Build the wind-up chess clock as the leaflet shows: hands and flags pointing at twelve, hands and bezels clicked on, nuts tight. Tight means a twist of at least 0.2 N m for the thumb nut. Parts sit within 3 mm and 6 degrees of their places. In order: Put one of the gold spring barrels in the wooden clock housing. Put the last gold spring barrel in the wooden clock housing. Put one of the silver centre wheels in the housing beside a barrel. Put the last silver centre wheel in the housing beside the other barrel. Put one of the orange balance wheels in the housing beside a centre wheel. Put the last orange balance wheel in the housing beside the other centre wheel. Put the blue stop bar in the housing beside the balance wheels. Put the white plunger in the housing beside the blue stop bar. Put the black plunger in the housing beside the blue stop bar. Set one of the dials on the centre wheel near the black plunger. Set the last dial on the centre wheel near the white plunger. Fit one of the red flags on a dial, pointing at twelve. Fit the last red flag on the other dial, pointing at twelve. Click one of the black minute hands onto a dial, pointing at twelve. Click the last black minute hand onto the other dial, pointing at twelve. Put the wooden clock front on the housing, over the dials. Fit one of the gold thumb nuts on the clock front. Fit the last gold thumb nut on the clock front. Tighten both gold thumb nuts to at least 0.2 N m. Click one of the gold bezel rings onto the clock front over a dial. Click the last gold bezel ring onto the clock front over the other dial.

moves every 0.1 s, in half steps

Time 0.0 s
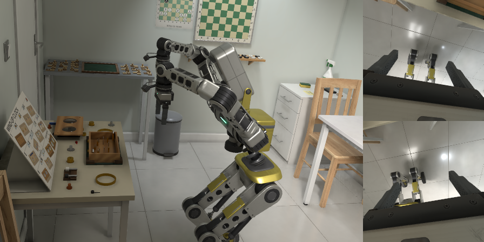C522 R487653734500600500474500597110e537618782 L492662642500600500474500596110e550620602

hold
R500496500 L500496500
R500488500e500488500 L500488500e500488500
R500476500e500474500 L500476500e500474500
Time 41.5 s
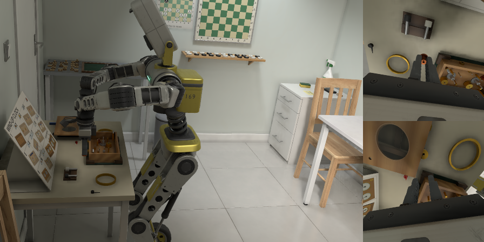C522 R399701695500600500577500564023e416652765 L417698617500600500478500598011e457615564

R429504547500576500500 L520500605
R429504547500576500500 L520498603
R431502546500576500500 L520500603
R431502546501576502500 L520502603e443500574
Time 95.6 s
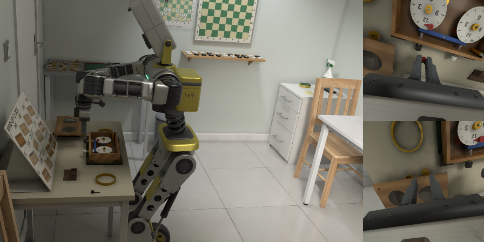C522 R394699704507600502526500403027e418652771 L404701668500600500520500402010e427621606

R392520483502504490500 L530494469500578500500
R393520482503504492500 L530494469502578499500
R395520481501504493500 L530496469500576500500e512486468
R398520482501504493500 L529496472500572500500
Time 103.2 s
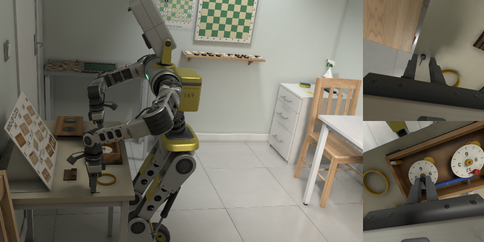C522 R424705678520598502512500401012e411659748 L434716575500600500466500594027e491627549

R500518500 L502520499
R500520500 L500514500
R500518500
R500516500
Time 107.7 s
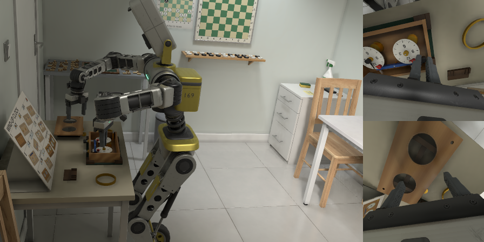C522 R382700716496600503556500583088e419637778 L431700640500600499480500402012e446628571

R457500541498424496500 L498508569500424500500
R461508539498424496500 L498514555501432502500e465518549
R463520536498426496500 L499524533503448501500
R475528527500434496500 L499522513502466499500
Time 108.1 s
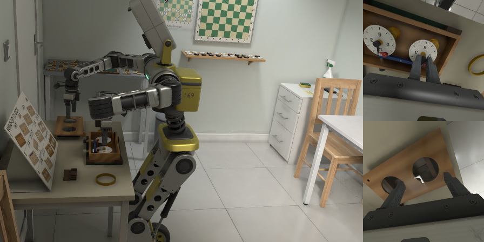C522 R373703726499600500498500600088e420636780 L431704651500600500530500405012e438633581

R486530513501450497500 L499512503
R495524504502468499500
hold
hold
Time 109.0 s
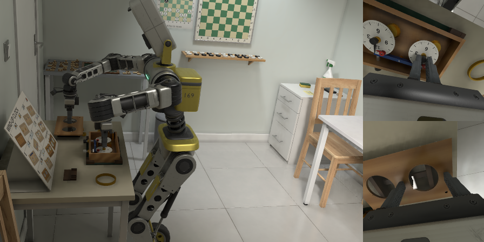C522 R372710726500600500479500598088e419639778 L430706651501600500535500406012e438635582

R500512500 L500508500
R500504500 L500516500
R500502500500500500500 L500520500
L500518500
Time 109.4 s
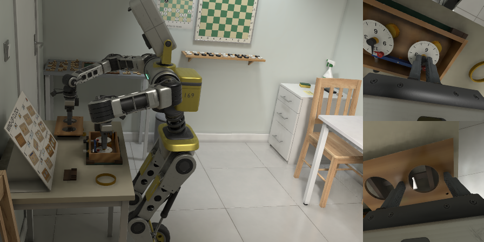C522 R372711726500600500479500598088e419640778 L430708651500600500535500406012e438636582

R500502500500500500460 L500516500
R500502500500500500460 L500516500500500500500
R500504500500500500460
R500504500500500500490
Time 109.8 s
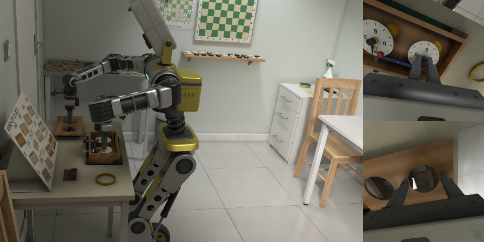C522 R372711726500600500479500598073e419640778 L430708651500600500534500406012e438636582

R498500501499500498490
R498484501499500498490 L500506500
R497466499500500500500 L500498500
R499456498
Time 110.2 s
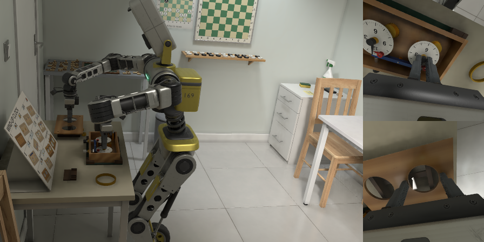C522 R372708726500600500479500598073e420639779 L430708651500600500535500406012e438636582

R500458500 L500496500
R500476500
hold
hold
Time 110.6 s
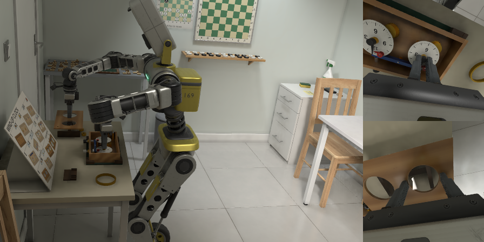C522 R372702726500600500479500598073e420637779 L430708651500600500535500406012e438636582

L500498500
L500500500500500500510
L500500500500500500507
hold
hold
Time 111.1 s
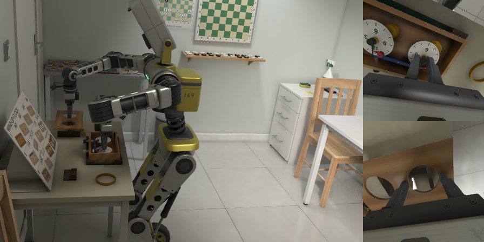C522 R372702726500600500479500598073e420637779 L430708651500600500535500406019e438636582

R503496497 L500498500
R513484485 L499476498500504500500
R526474471 L490452491500508500500
R547480448 L462456469500516500500
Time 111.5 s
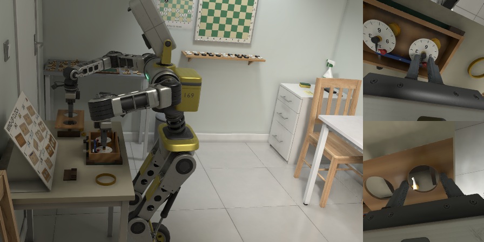C522 R374700723500600500479499598073e419636779 L429703651500600500532500405019e439633581

R565492430e486498484 L434474446500524500500
R573500419 L418488434500528500500
R573500419 L414492431500528500500
R574500421 L414494431498528501500e514486483
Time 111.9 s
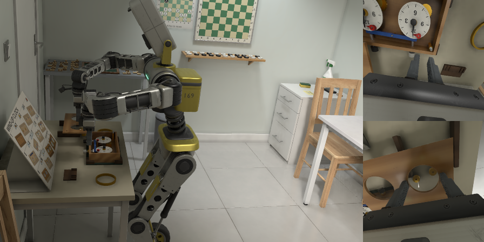C522 R389699707499600501479499598073e416637774 L414699638501600500514500401019e443629574

R574500421497498499500 L414496431498528501500e509488490
R573500419 L416496430500528500500e506492493
R573500419 L420496433501526502500
R572498420 L434496446501522502500
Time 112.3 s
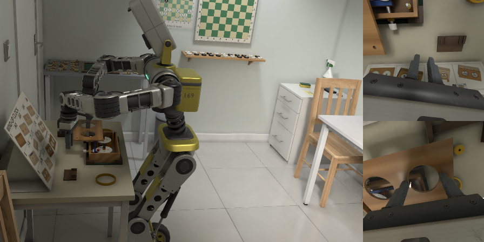C522 R405699690499600500478500598073e409640762 L396698623500600500494500400019e445627572

R570500425 L453498464500516500500
R556500440 L477500482498508501500
R540500456 L493500494
R521498478 L500500500
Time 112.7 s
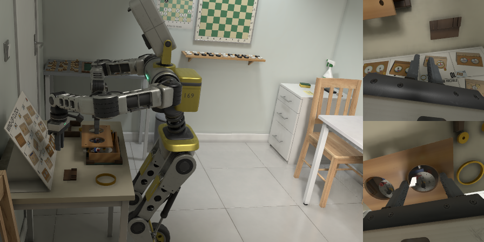C522 R417699677500600500478500598073e405643748 L390697618500600500487500401019e444628573

hold
hold
hold
hold
hold
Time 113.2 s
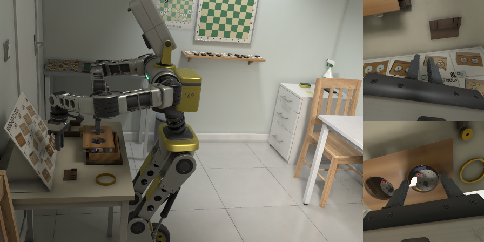C522 R418699676500600500478500598073e405643748 L390697618500600500487500401019e444628573

R514502502
R528506505
R534508507
R529506507
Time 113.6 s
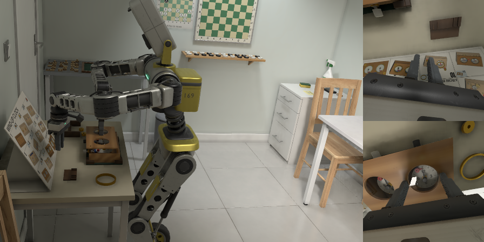C522 R422700677499600500478500598073e405644748 L390697618500600500487500401019e444628573

R517502503501502497500
R507502501
R500510500
R500518500
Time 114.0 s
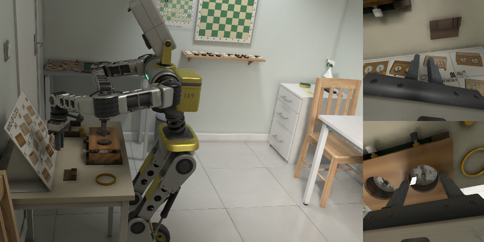C522 R425701678501600501479500598073e406645747 L390697618500600500487500401019e444628573

R500522500
R500522500
R500512500
R500502500498500501500
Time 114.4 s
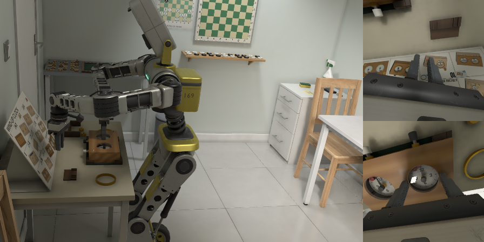C522 R425706678501600500479500598073e406647747 L390697618500600500487500401019e444628573

R500500500
hold
R500502500500500500512
hold
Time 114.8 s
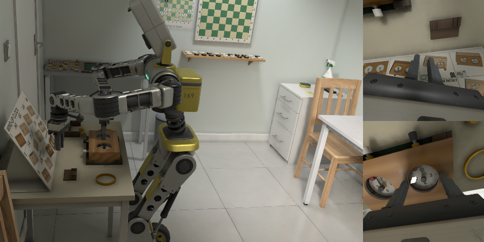C522 R425706678500600500479500598078e406647747 L390697618500600500487500401019e444628573

hold
hold
R500498500
R499476503
R492454508500500500460
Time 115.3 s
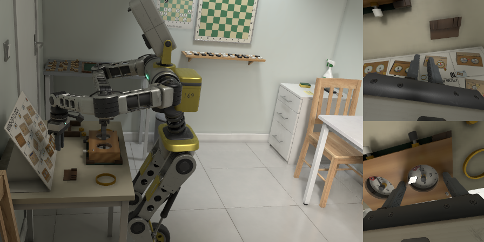C522 R425705678500600500479500598085e406646748 L390697618500600500487500401019e444628573

R469460534500500500460
R447480559500500500460
R434494573500500500486
R429502577
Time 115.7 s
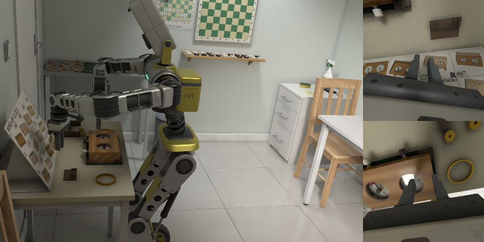C522 R415698689500600500479500598038e409641761 L390697618500600500487500401019e444628573

R429506577
R429508577
R429508577
R431514577
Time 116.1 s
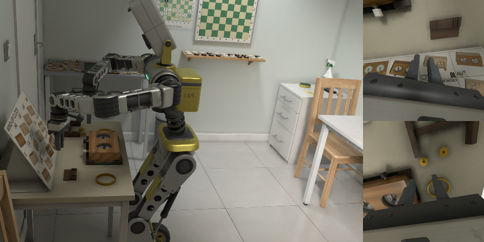C522 R400700705500600500479500598038e417638775 L390697618500600500487500401019e444628573

R440534566
R452554554
R471558533
R489548514
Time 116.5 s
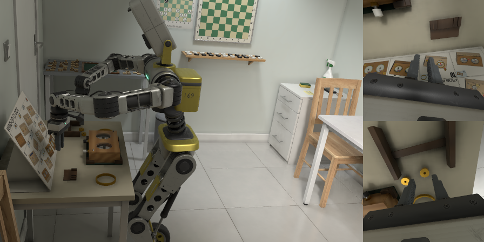C522 R389709717500600500479500598038e421640780 L390697618500600500487500401019e444628573

R499528503
hold
R499500498
hold
R500502500
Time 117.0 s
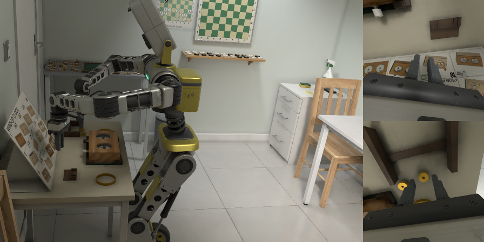C522 R389713717500600500479500598038e421641780 L390697618500600500487500401019e444628573

R500512500
R500524500
R500528500e498506495
R500524500e498504496
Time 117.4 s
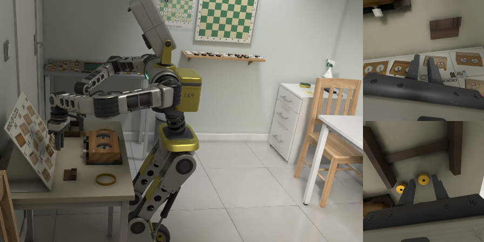C522 R389716717500600500479500598038e421642779 L390697618500600500487500401019e444628573

R500514500e498502496
R500506500
hold
hold
R500500500500500500462
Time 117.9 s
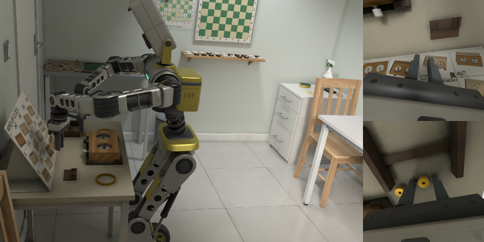C522 R389719717500600500479500598038e421643778 L390697618500600500487500401019e444627573

hold
hold
hold
R500496500
